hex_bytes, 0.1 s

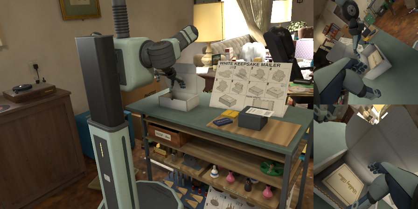R 88 451 1458, 0 100 0, 69 0 73, 81, tips 13 -21 97, 18 99 99, 3 100 100, -11 99 96. L -63 406 1569, 7 100 -4, -89 8 46, 64, tips 12 -1 105, 17 -78 105, 3 -78 105, -11 -78 102. Base. Camera 1283, -3 35 94, 100 9 0

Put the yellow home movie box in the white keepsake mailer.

6DB7D57BF80080080000080182981B8017B18288007CA81A7FF7E081A7FD80580280080080034C800800800800800800800800800800800800800800800
